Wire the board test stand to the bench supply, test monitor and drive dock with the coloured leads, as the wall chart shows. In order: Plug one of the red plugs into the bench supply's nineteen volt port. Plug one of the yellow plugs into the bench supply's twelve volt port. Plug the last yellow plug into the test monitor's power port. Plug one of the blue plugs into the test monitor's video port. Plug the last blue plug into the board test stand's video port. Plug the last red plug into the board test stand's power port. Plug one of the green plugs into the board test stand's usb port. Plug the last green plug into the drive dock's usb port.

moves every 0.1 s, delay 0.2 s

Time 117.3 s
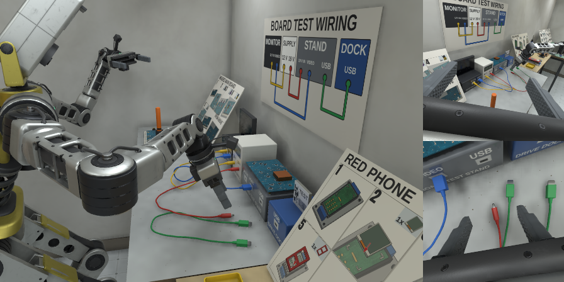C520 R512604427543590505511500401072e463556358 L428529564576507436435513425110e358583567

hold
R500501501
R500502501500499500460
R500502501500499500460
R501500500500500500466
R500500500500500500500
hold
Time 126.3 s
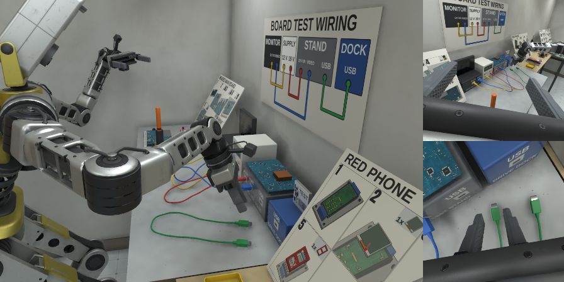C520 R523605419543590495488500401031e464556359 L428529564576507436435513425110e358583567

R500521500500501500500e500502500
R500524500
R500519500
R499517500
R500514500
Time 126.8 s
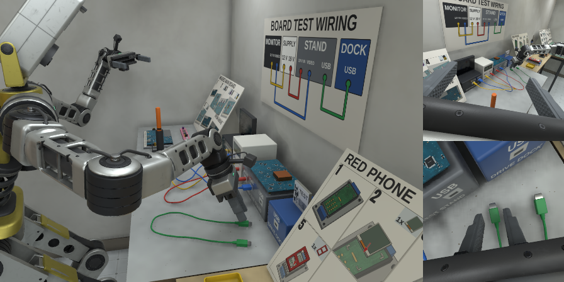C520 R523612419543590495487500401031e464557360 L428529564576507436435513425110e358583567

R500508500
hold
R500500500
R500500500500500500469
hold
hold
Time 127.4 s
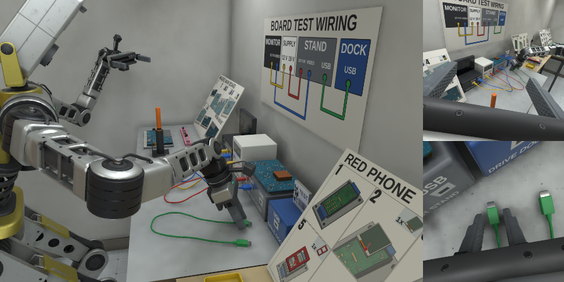C520 R523617419543590495487500401031e464559360 L428529564576507436435513425110e358583567

hold
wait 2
R500488500
R500476501500499500500
R499470504500496500500
R499473507500492500500
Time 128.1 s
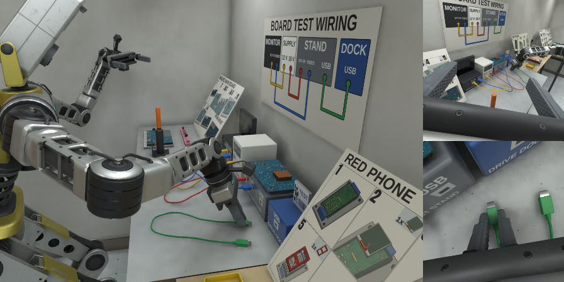C520 R523616419543590495487500401015e464558360 L428529564576507436435513425110e358583567

R499481510500487500500
R499491512500484500500
R501498513500483500500
R504502512500485500500
R509507509500490500500
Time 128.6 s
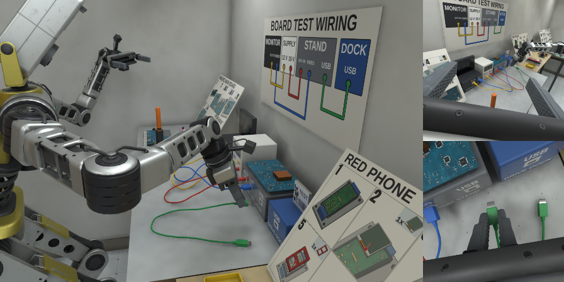C520 R523604423543590502505500400015e464556359 L428529564576507436435513425110e358583567

R513510507
R510508504500499500500
hold
hold
hold
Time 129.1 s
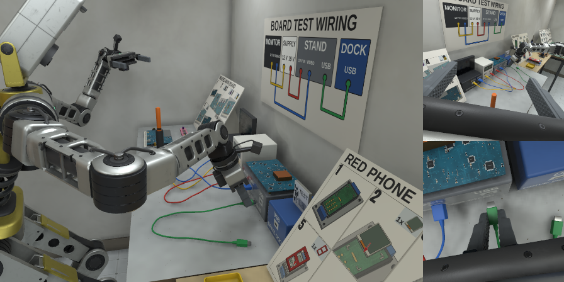C520 R527607428542590509520500402015e465557362 L428529564576507436435513425110e358583567

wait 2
R504500501
R508500502
R510500503
R509499502
R508499501
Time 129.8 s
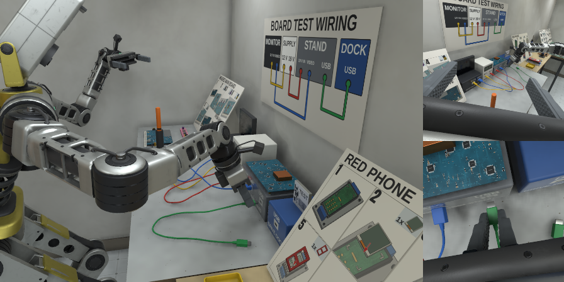C520 R529607428542590509520500402015e466557363 L428529564576507436435513425110e358583567

R508499501
R509498502
R510498502
R510498502
hold
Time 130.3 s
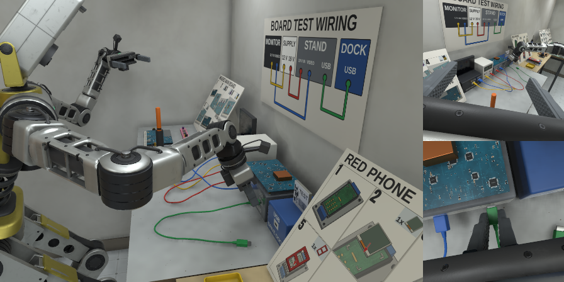C520 R531607429541591508520500402015e468558365 L428529564576507436435513425110e358583567

hold
hold
R505498501
R502499501
R499500500
R498500500e498495496
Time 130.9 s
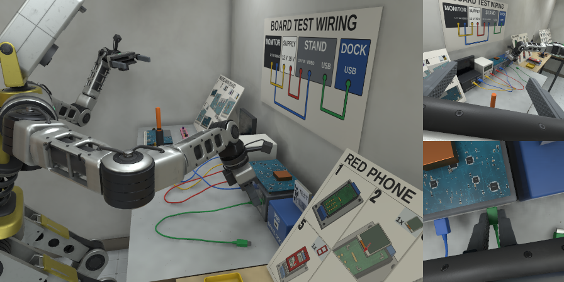C520 R532607429541591508520499402015e468558366 L428529564576507436435513425110e358583567

Re499496498
hold
hold
R498500500500499501514
hold
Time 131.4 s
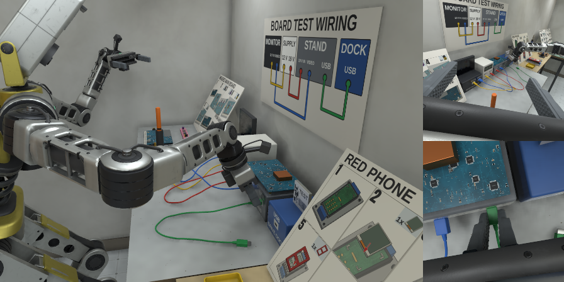C520 R532607429543590509520500402015e468557365 L428529564576507436435513425110e358583567

R498500500500500500500
hold
R500500500
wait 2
R495490499
R490480495500501500505
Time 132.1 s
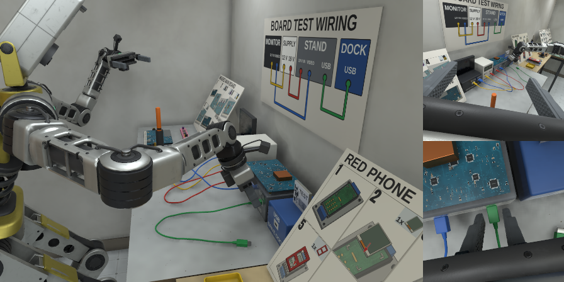C520 R532607429543590509521500402029e467557365 L428529564576507436435513425110e358583567

R486477482500505500500
R484482469500509500497
R484490457500513501500
R486497452500515501500
R487504453500516500500
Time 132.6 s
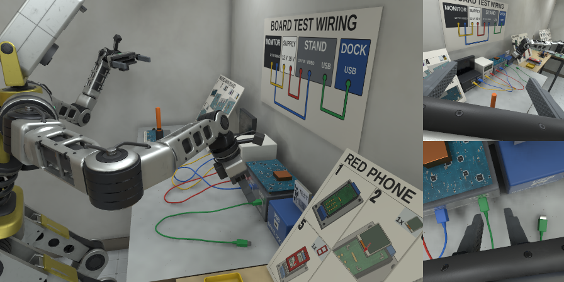C520 R527599422543590506514500401031e463554358 L428529564576507436435513425110e358583567

R489509460500514500500
R493514475500509500500
R497517488
R499512496500501500500
R500505499
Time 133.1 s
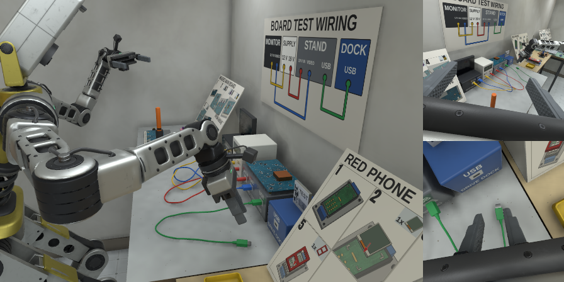C520 R521601400543590496490500401031e452552346 L428529564576507436435513425110e358583567

hold
hold
R500511500
R500521501499501500500
R500524500
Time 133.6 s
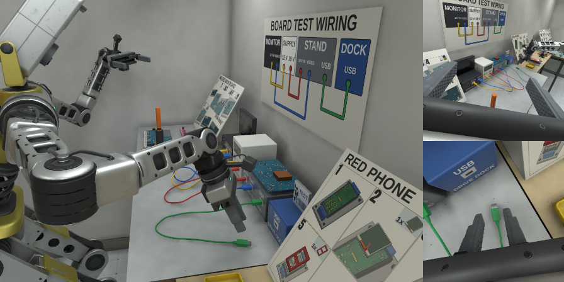C520 R521605399543590495489500401031e451552346 L428529564576507436435513425110e358583567

R500520500
R500517499
R500514500
hold
R500502500
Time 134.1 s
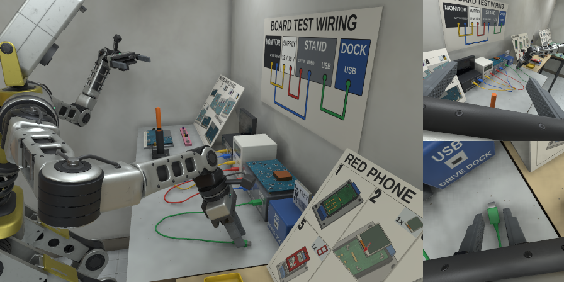C520 R521616399543590494488500401031e452554347 L428529564576507436435513425110e358583567

hold
R500500500501500501469
hold
R500500500500500500500
hold
hold
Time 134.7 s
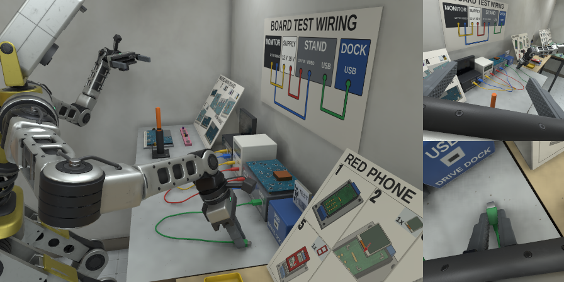C520 R521617399542590495488500401015e452554347 L428529564576507436435513425110e358583567

hold
R500488501
R501476501500499500500
R504469500500496500500
R507472500500492500500
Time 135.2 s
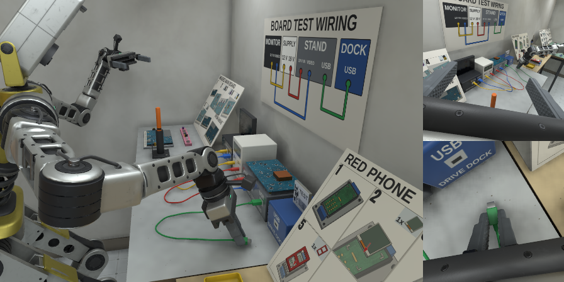C520 R521614400543590495488500401015e452554347 L428529564576507436435513425110e358583567

R510481502500487500500
R512492503500483500500
R514499503500483500500
R515503503500486500500
R517507503500491499500
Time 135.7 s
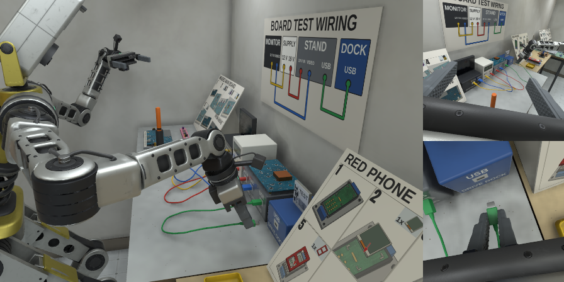C520 R525604400543590504509500400015e452552346 L428529564576507436435513425110e358583567

R517509503500496499500
R511507502
R504502501500500500500
R500500500
hold
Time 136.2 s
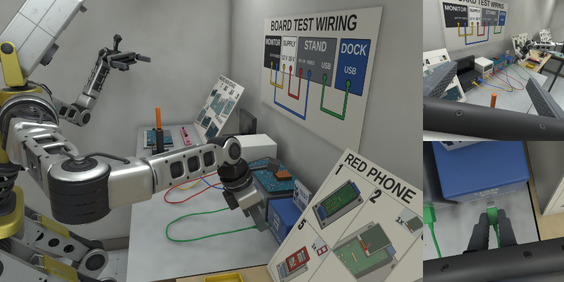C520 R532607402543590509520500402015e455554349 L428529564576507436435513425110e358583567

hold
hold
hold
R499500499
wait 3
R505500501
R509500502
R510500502
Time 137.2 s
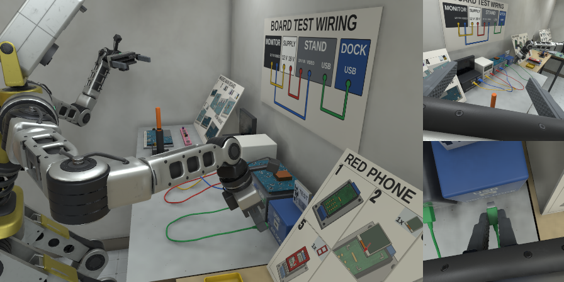C520 R532607402543590509520500402015e455554349 L428529564576507436435513425110e358583567

R508500502
R508499502
R508498502e505497504
R509498502
R511498502
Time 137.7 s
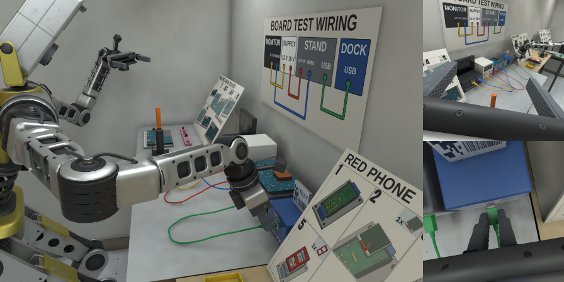C520 R536607403542590509520500402015e458555352 L428529564576507436435513425110e358583567

hold
hold
hold
R507498501
R508498501
hold
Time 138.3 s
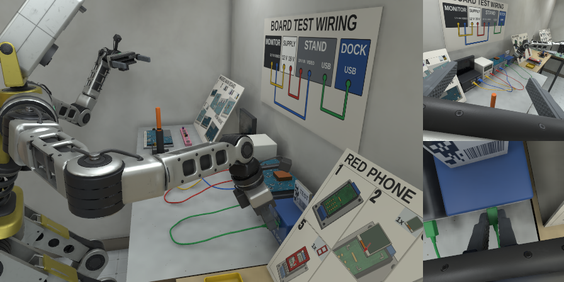C520 R538607403541591508520500402015e459554354 L428529564576507436435513425110e358583567

hold
R503499500
R498500500
R498500500
R498500500
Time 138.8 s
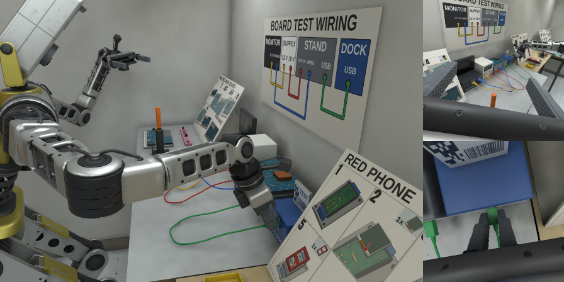C520 R538607403541591508521500402015e459554354 L428529564576507436436513425110e358583567

hold
hold
R498500500500500501514
hold
hold
hold
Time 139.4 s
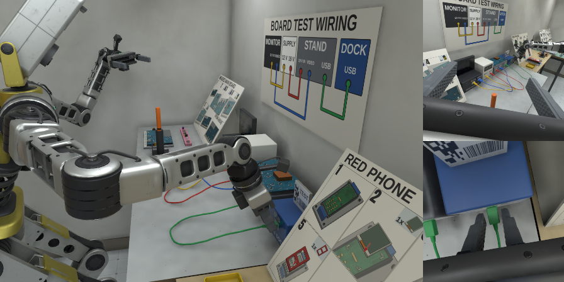C520 R537607403542590509520500402029e458554353 L428529564576507436435513425110e358583567

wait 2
R496491499
R491481498500500500540
R485472497500500500540
R481468496500500500540
R476465495
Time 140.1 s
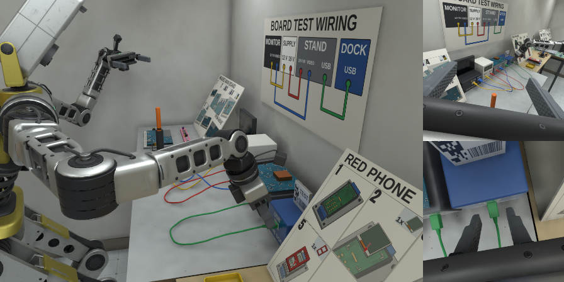C520 R535602402542590509520500402055e457553351 L428529564576507436435513425110e358583567

R473465494
R472468495
R474471495
R480477496
R486484497
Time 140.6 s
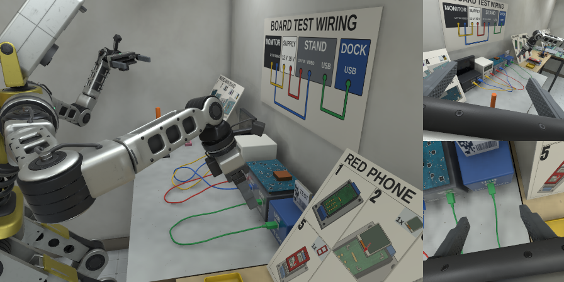C520 R521584400543590509520500402080e450550345 L428529564576507436435513425110e358583567

R493492499
hold
hold
hold
hold
